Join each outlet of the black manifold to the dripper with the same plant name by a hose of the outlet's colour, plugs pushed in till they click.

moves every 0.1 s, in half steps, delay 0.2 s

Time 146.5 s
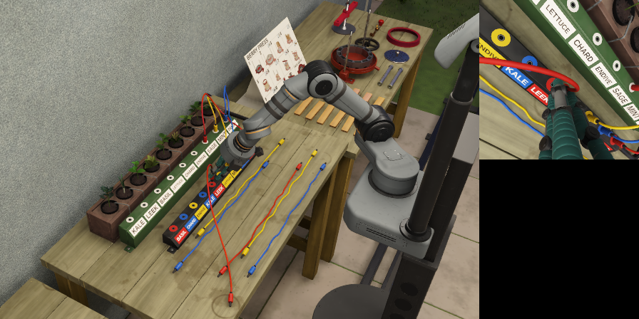C542 R496832609458587524425451544016e571729599

hold
hold
hold
hold
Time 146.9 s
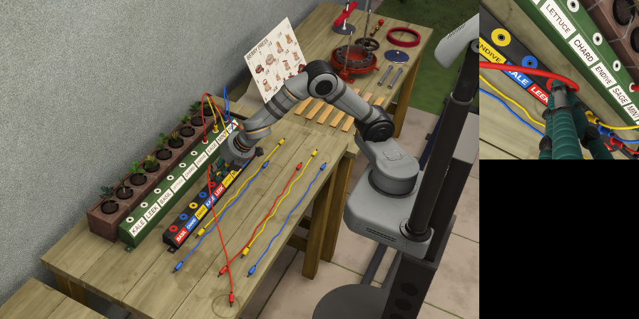C542 R496832609458587524425451544016e571729599

hold
R500508500
R499516503
R499516503
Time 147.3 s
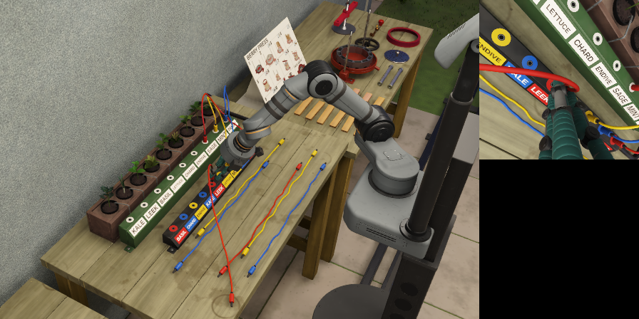C542 R496832609458587524424451544016e571729599

R499512503
R501514502
R501518502
R503522501501500497500
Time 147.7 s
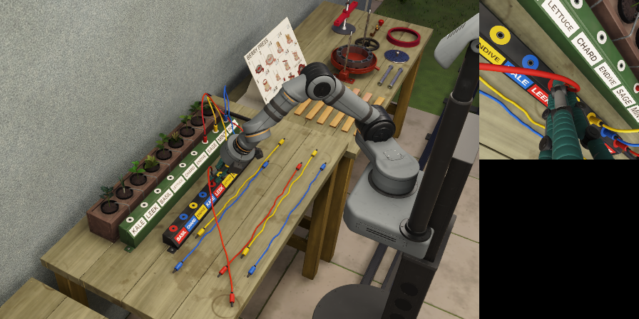C542 R496835609458587524424451544016e570731599

R504532502499500494500
R505544504498500492500
R507548505497502490500
R507550505
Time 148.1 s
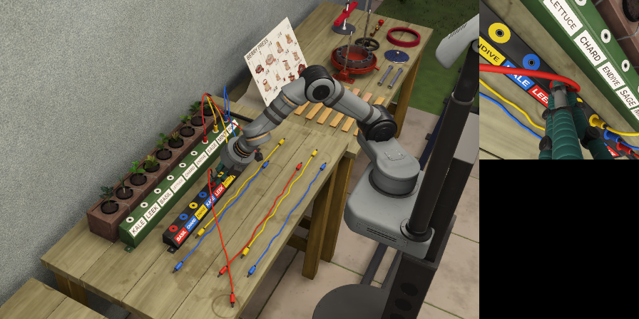C542 R496838609457587524424451544016e569733599

hold
hold
hold
hold
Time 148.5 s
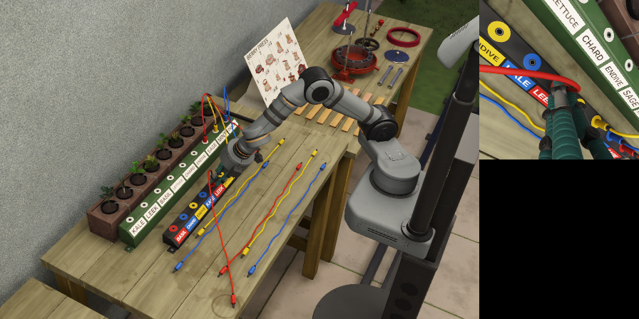C542 R496839609457587524425451544016e568734599

hold
hold
hold
hold
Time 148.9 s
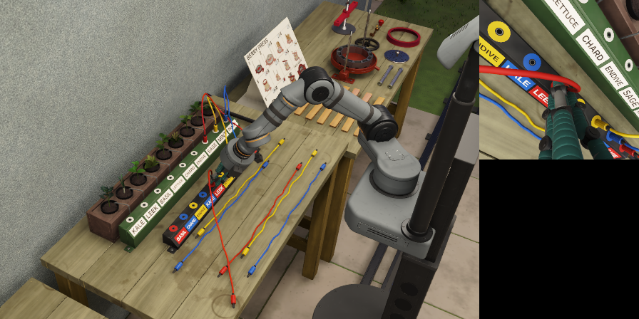C542 R496839609457587524425451544016e568734599

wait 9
R504522502499500494500
R502506499500500500500
R502500499
R500496500500500500512
R502496499
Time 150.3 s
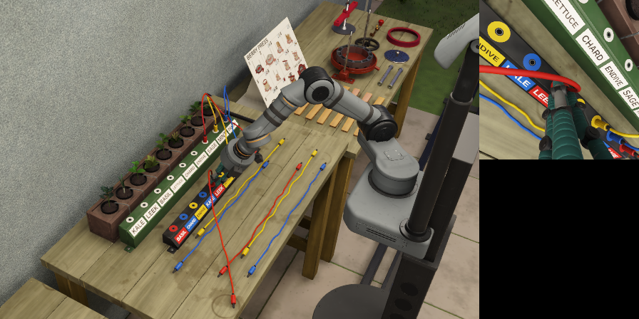C542 R496839609457587524425451544016e570734599

hold
hold
R500500500
R502496499
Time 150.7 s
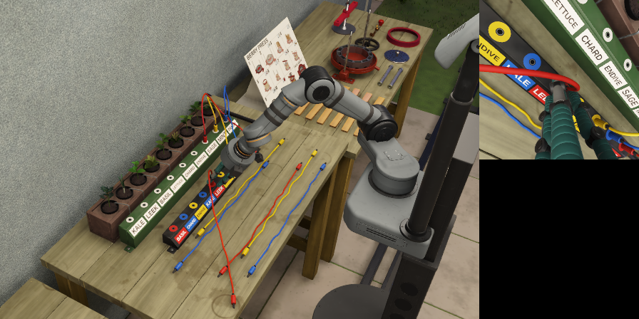C542 R496838609457587524425451544028e570733599

R505488497
R512476493
R516462488499500498500
R524448477496502498500
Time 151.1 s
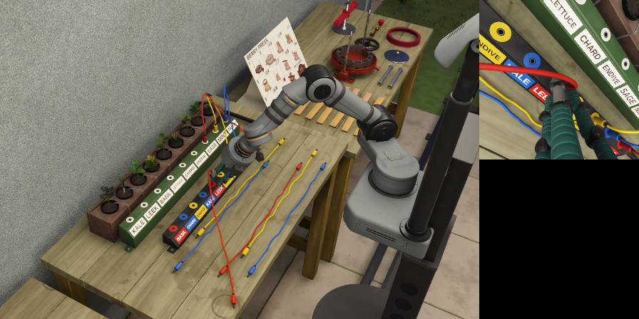C542 R498835609457587524425451544028e572731599

R527438466493504495500
R530434452488508491500
R533440442481512488500
R528456428474516483500
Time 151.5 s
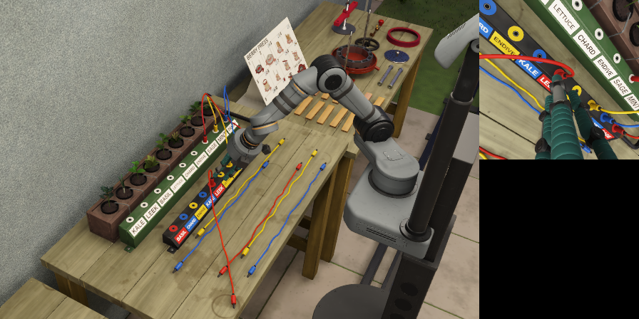C542 R504822601460590520425456549028e578720597

R521474421467520480500
R514494416464522477500
R508506414461522476500
R507516415457524474500
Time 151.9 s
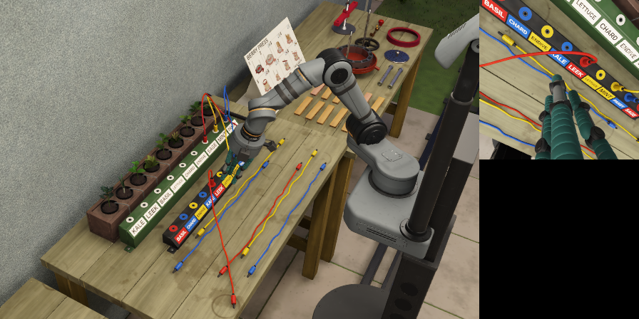C542 R509815585475597504429479567028e578717595

R505524416455524475500
R501528418455524475500
R501528418455526475497
R502526420456526477500
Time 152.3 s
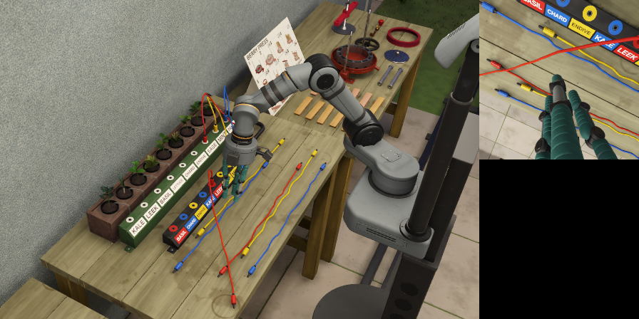C542 R510820566492597475442515580028e568722594

R502526420455526478497
R503528422456526477500e464554509
R502530423456526477500
R503532422460524479500
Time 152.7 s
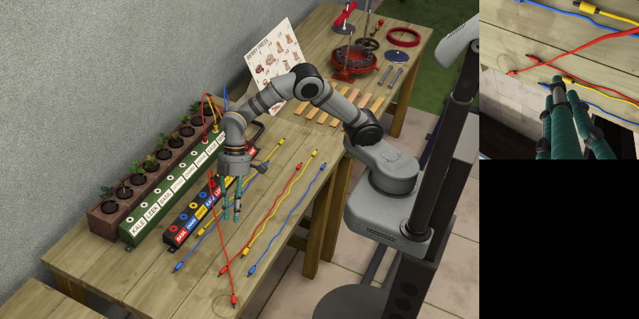C542 R510825548501585447463550579025e559732595

R502536423464522482500
R502538423469518483500
R503540425472516484500
R503540429476514486500
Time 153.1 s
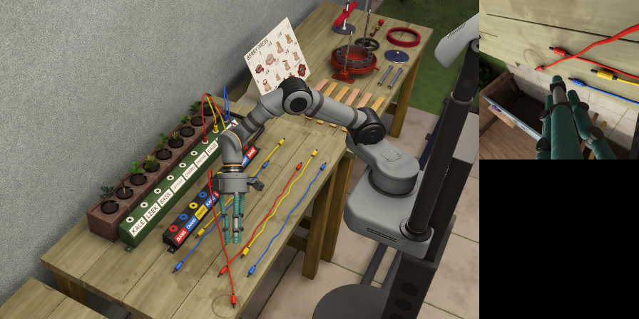C542 R511833531502567426484573566025e552744593

R503540434478514490500
R502534443482512492500
R502530455487510494500
R502522467491506496500
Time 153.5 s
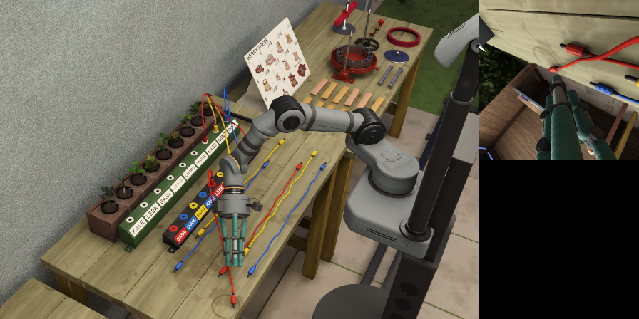C542 R512841517501554416496584554025e548756588

R501514478494504497500
R499506491
hold
hold
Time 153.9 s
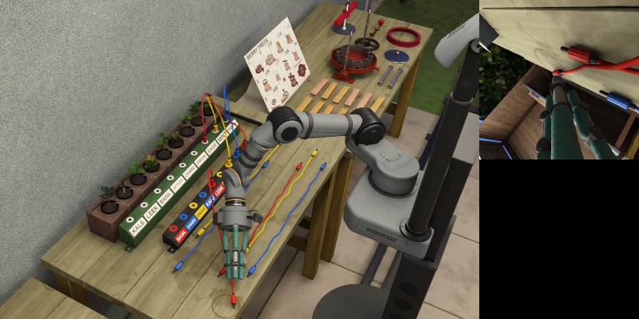C542 R512844511499550413500587550025e547761585

R500504493
R500506484500498500500
R496510470500496500500
R494512462499494498500
R498516460
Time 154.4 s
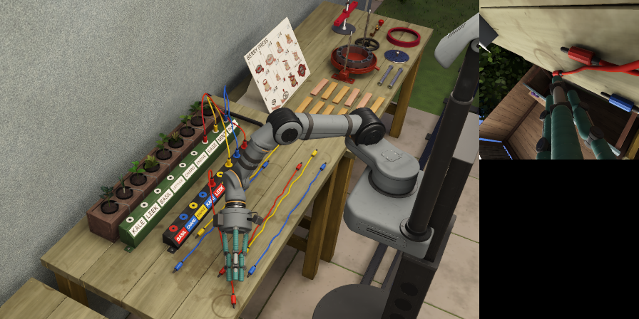C542 R511845509500550413500587550025e546762583

R497518467498496501500
R499518478
R499518487
R500514493
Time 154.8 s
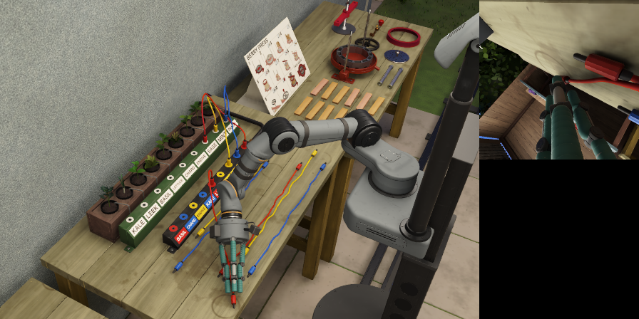C542 R511848501504549413498587549025e543767577

R500508496500502500481
R500508496
hold
R504506495
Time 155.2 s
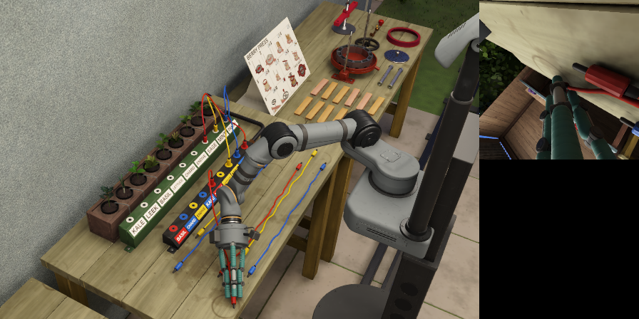C542 R510850500503549413499587549022e543769577

hold
hold
hold
hold
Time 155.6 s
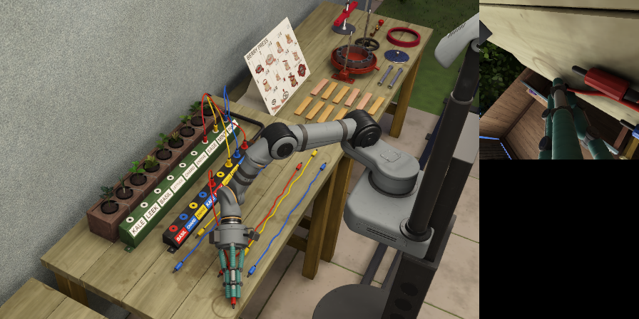C542 R510851500503549413499587549017e543769577

hold
hold
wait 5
R503498498503498501500
R502488499
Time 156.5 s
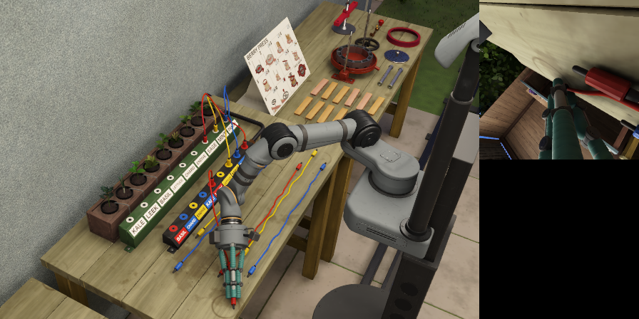C542 R510851500503549413499587549016e543769577

R494472506504496502500
R486456515508494507500
R474442527520492514500
R465432536530488524500
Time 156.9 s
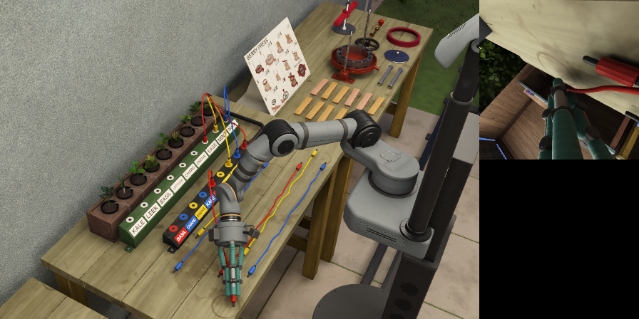C542 R509845501504552415495585552016e544763577

R453426550536484530500
R443424561541482532500
R435424568544482532500
R435424568546482531500
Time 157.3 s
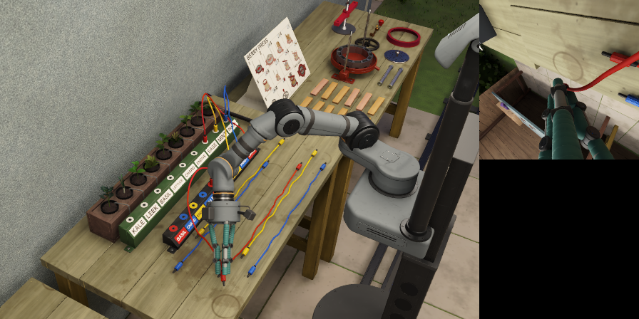C542 R500829512499573431472566570016e547744578

R435426568548484530500
R433428569547484529500
R433432569546484527500
R433436569545484525500
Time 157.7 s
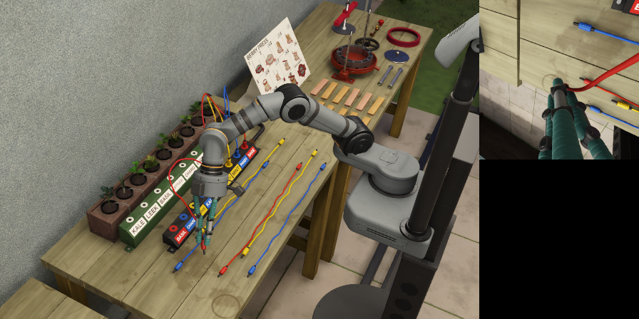C542 R486813526488590458451531581016e549732575

R434446570545484525500
R434458573545482522500
R430472575544482521500
R429484578543482519500
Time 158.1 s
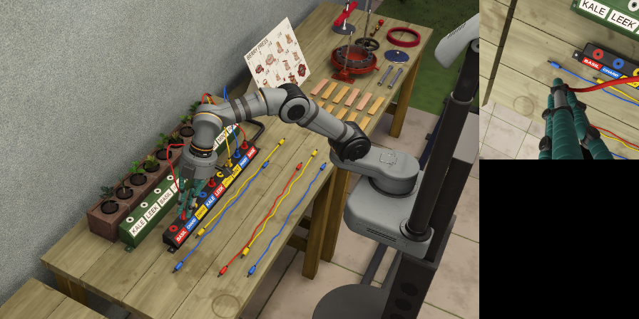C542 R472801542475596486438495578016e546730569

R430492579545480518500
R432500578544478516500
R435510572538480513500
R440520567531482510500
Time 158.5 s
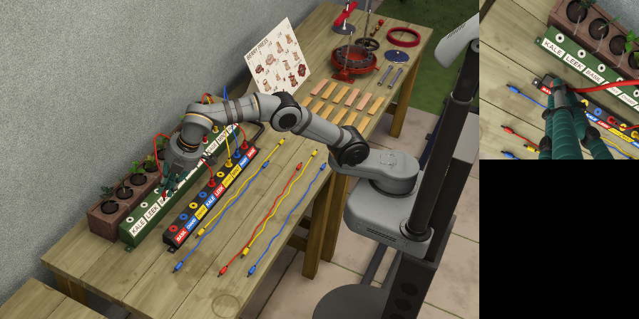C542 R457798559463592512430464561016e541735565

R449534555522486506500
R458548543514490501500
R470562529507492500500
R481572515504496502500
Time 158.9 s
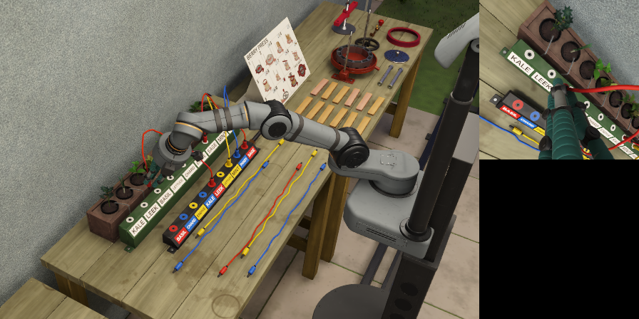C542 R446805571458588523425452546016e534744565

R489566509e491534512
R491554505
R495542503
R498528501
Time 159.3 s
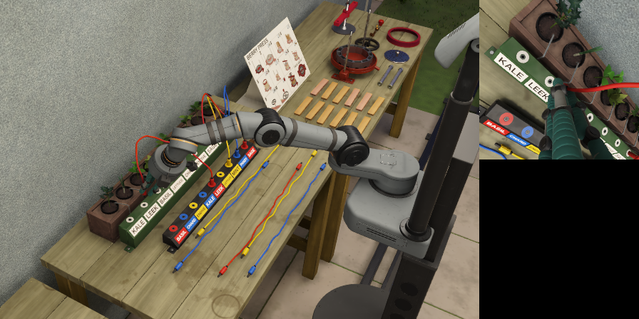C542 R443819574457587524425450544016e532751568

R500514500
hold
hold
hold
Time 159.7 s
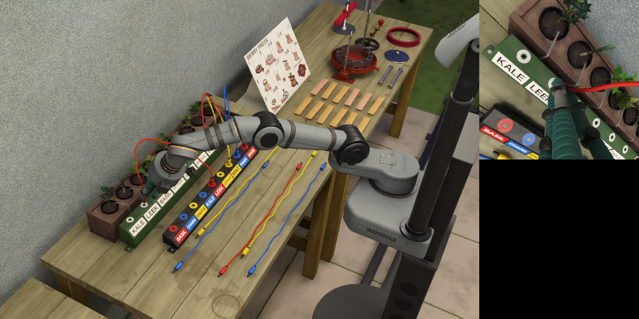C542 R442823574457587524425451544016e532753568

hold
hold
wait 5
R498506504502500499500
R495512507
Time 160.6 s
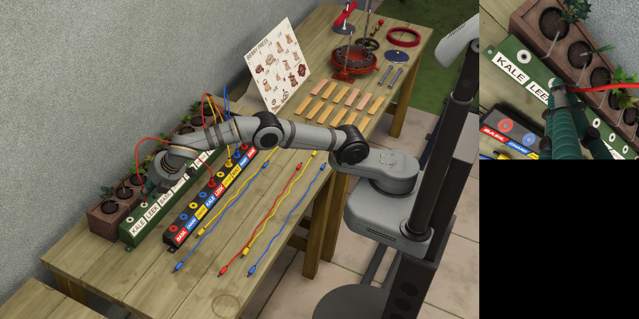C542 R442823574457587524425451544016e532753568

R497516506
R499514503
R500514500499500498500
R500520500
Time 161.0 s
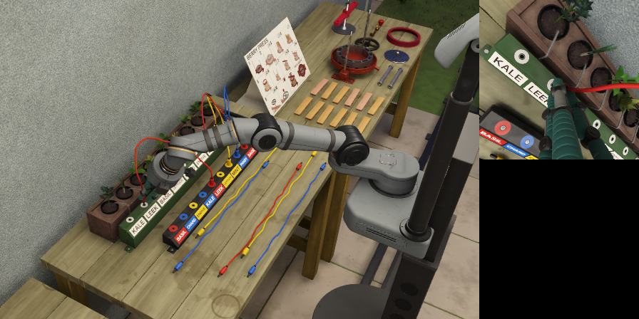C542 R442826575457587525425451544016e531755568

R500524500499500498500
R504532502500500496500
R504546502498500492500
R506552503497502490500
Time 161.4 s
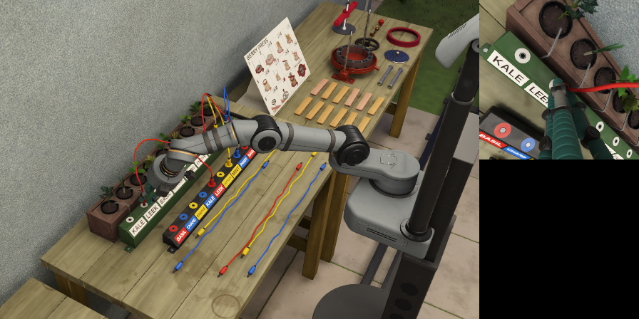C542 R442828575457587524425451544016e530757568

R506552503
hold
hold
R506548503498500489500
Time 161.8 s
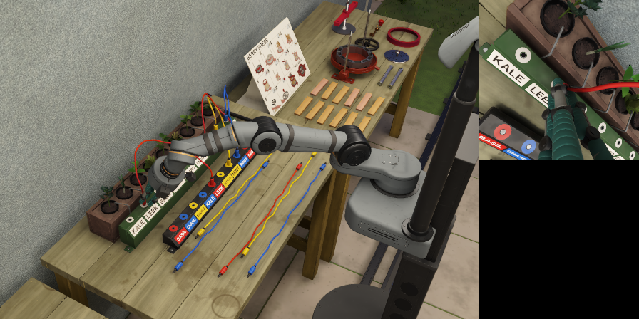C542 R442829575457587524425451544016e529758568

R506548503
hold
hold
hold
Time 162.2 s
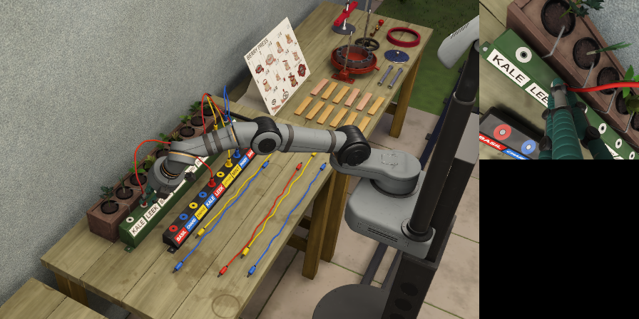C542 R442829575457587524424451543016e529758568

hold
hold
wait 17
R510536501
R512532500498502492500
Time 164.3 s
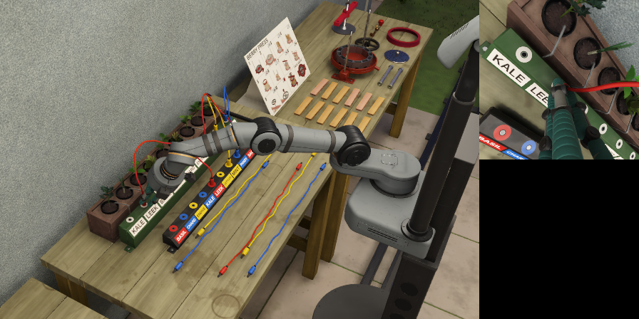C542 R442830575457587524424451543016e529758568

R512534505
R509536508497502490500
R503538510
R500538507
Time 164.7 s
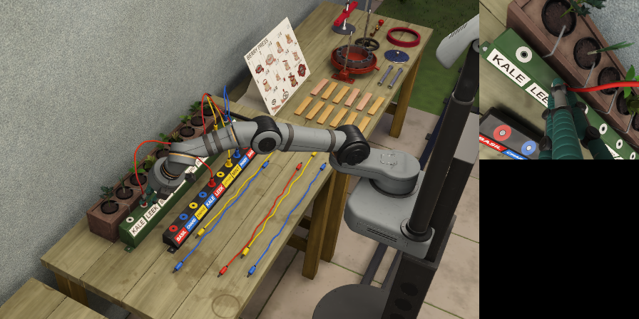C542 R442830575457587524424451543016e530757568

R501540502
R503540498
R506542499
R510544501497500490500
